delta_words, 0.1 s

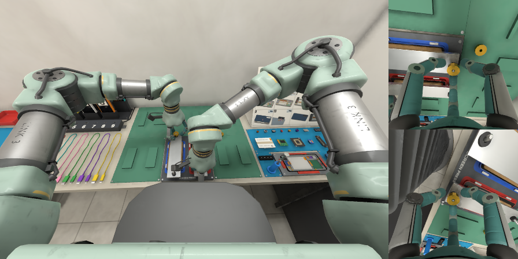R 25 474 210, 0 100 0, 5 0 100, 34, tips 0 -25 146, 22 13 146, -22 12 146. L -86 474 396, 0 100 0, -61 0 79, 34, tips 0 25 147, 22 -12 146, -22 -12 147. Base. Head 0 48. Camera 523, 0 75 67, 100 0 0

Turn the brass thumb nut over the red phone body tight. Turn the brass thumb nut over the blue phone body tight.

R right 0 ccw 3 open 1t500501500i500500500m500500500 L right 0 tipaway 0 open 1t500500500i500501500m500500500 B500500500
